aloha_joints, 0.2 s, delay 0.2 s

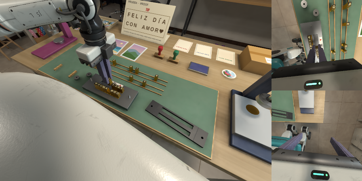R joints 169 70 -124 118 -49 115 -131, 270 -336 1039, 0 0 -100, 0 -100 0, 128. L joints 99 80 -88 131 -82 97 -31, 324 323 837, 0 0 -100, 99 12 0, 13. Torso joints 218. Base. Head 35 53. Camera 131 43 1178, 49 35 -80, 58 -82 0
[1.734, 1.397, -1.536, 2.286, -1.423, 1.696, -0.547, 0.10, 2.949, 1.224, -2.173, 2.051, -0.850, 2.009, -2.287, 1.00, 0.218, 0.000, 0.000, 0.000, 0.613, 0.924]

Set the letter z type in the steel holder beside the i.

[1.702, 1.405, -1.554, 2.291, -1.459, 1.662, -0.554, 0.06, 2.949, 1.224, -2.173, 2.051, -0.850, 2.009, -2.287, 1.00, 0.218, 0.000, 0.000, 0.000, 0.612, 0.924]
